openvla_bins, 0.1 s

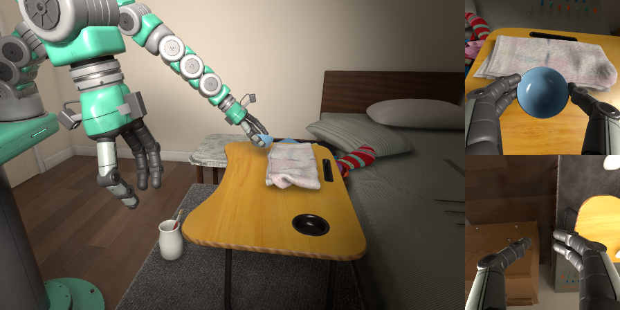R -134 48 423, 22 92 34, 18 -38 91, 34, tips 0 -26 145, 12 25 146, -12 25 147. L 97 -56 970, 71 68 19, -12 39 -92, 69, tips 0 46 145, 12 -41 147, -12 -39 147. Camera 661, -1 -92 -38

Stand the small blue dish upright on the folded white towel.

128 128 128 128 128 128 70 128 128 128 128 128 128 128 128 128 138 130 127 127 129 129 111 128 128 128 128 128 128 128 128 128
